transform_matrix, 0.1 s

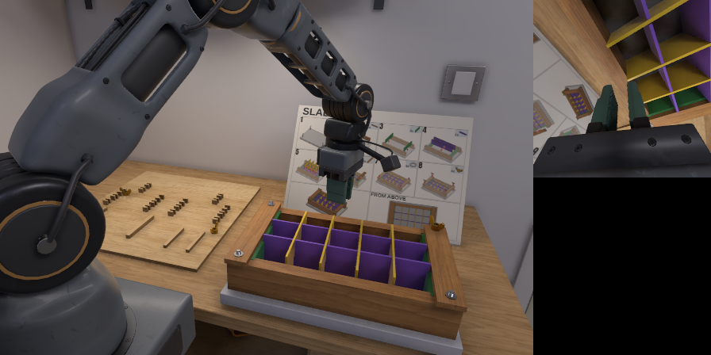R 502 -268 147, 0 -1 -100, -95 31 -1, 17. Base. Camera -173 -314 463, 88 26 -39, 29 -96 1
matrix: -0.311 -0.950 0.005 0.502 -0.950 0.311 -0.007 -0.268 0.006 -0.007 -1.000 0.147; gripper: 0.017
base: 0.000 0.000 0.000

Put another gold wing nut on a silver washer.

matrix: -0.150 -0.989 0.001 0.501 -0.989 0.150 0.005 -0.223 -0.005 0.000 -1.000 0.144
base: 0.000 0.000 0.001
